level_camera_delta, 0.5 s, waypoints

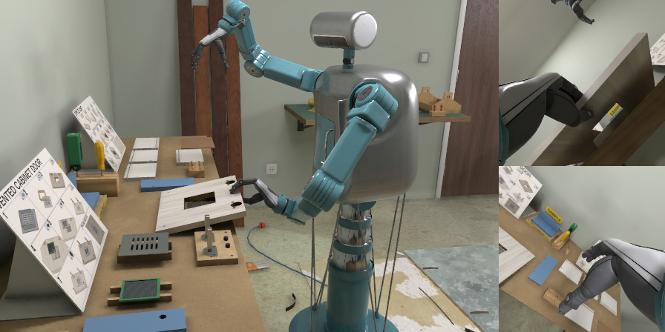R -141 154 1768, 0 100 0, -99 0 -15, 96, tips 15 -12 123, 21 106 124, 4 106 125. L -43 543 1457, -97 20 -13, 22 96 -15, 11, tips 19 -34 124, 20 -61 125, 3 -59 124. Base. Camera 602, 0 29 96, 100 -1 0

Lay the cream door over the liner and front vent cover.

R500499500500500500500 L506528501499500513489t501471487i500518493m501509496 B500500500
